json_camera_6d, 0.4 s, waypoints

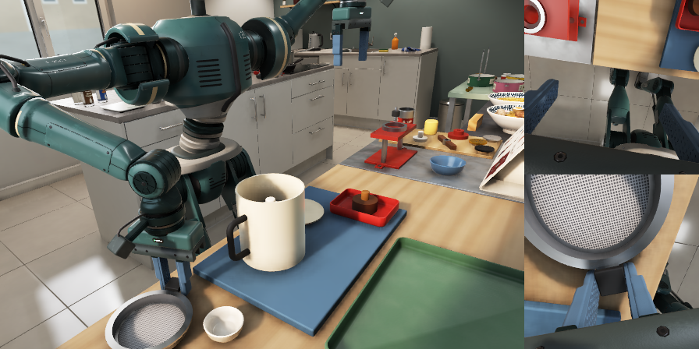R -148 190 607, 5 92 40, -96 -7 27, 27. L 232 -304 924, 6 92 39, -70 32 -64, 110. Base. Camera 424, -6 -92 -39
{"right": {"position": [-0.148, 0.190, 0.607], "rotation": [-0.275, 0.393, -0.877, -0.960, -0.066, 0.271], "gripper": 0.027}, "left": {"position": [0.232, -0.304, 0.924], "rotation": [0.715, 0.236, -0.658, -0.697, 0.318, -0.643], "gripper": 0.110}, "base": [0.000, 0.000, 0.000]}

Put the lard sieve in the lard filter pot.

{"right": {"position": [-0.144, 0.089, 0.569], "rotation": [-0.378, 0.382, -0.843, -0.925, -0.109, 0.365], "gripper": 0.018}, "left": {"position": [0.232, -0.304, 0.924], "rotation": [0.715, 0.236, -0.658, -0.697, 0.318, -0.643], "gripper": 0.110}, "base": [0.000, 0.000, 0.000]}
